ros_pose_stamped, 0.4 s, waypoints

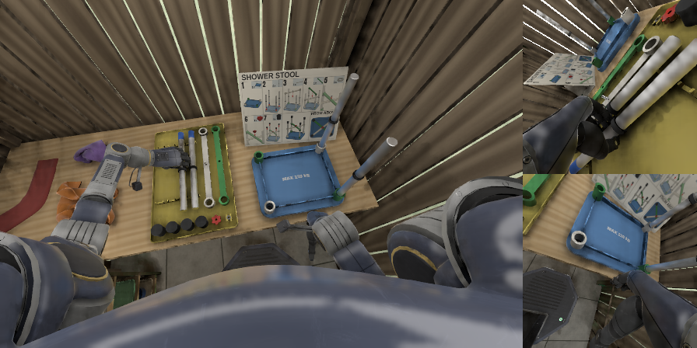R 167 -168 927, -40 2 -92, 88 -26 -39, 96, tips 15 -12 123, 21 106 124, 4 106 125, -13 107 122, -28 104 102. L 524 283 830, 29 -8 -95, -8 99 -11, 20, tips 15 -30 124, 21 -65 125, 4 -65 125, -12 -62 121, -28 -63 109. Base. Head -6 64. Camera 94 -6 1566, 44 -5 -90, -11 -99 0
right_pose: {position: {x: 0.1671, y: -0.1682, z: 0.9267}, orientation: {x: -0.778, y: -0.595, z: 0.157, w: 0.130}}
right_gripper: {position: 0.0960}
right_thumb: {thumb_x: 0.0149, thumb_y: -0.0120, thumb_z: 0.1231}
right_index: {index_x: 0.0211, index_y: 0.1056, index_z: 0.1242}
right_middle: {middle_x: 0.0039, middle_y: 0.1063, middle_z: 0.1253}
right_ring: {ring_x: -0.0125, ring_y: 0.1067, ring_z: 0.1216}
right_little: {little_x: -0.0281, little_y: 0.1044, little_z: 0.1022}
left_pose: {position: {x: 0.5235, y: 0.2834, z: 0.8301}, orientation: {x: -0.047, y: 0.988, z: -0.047, w: 0.142}}
left_gripper: {position: 0.0203}
left_thumb: {thumb_x: 0.0150, thumb_y: -0.0301, thumb_z: 0.1243}
left_index: {index_x: 0.0212, index_y: -0.0652, index_z: 0.1252}
left_middle: {middle_x: 0.0041, middle_y: -0.0655, middle_z: 0.1252}
left_ring: {ring_x: -0.0123, ring_y: -0.0625, ring_z: 0.1213}
left_little: {little_x: -0.0276, little_y: -0.0628, little_z: 0.1093}
base: {forward: 0.0000, left: 0.0000, turn_left: 0.000}
head: {pan: -0.108, tilt: 1.116}

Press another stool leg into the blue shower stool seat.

right_pose: {position: {x: 0.1671, y: -0.1682, z: 0.9266}, orientation: {x: -0.778, y: -0.595, z: 0.156, w: 0.131}}
left_pose: {position: {x: 0.5228, y: 0.2806, z: 0.8626}, orientation: {x: -0.057, y: 0.989, z: -0.048, w: 0.124}}
left_gripper: {position: 0.0055}
left_thumb: {thumb_x: 0.0158, thumb_y: -0.0412, thumb_z: 0.1215}
left_index: {index_x: 0.0209, index_y: -0.0594, index_z: 0.1232}
left_middle: {middle_x: 0.0041, middle_y: -0.0626, middle_z: 0.1242}
left_ring: {ring_x: -0.0129, ring_y: -0.0612, ring_z: 0.1213}
head: {pan: -0.106, tilt: 1.114}
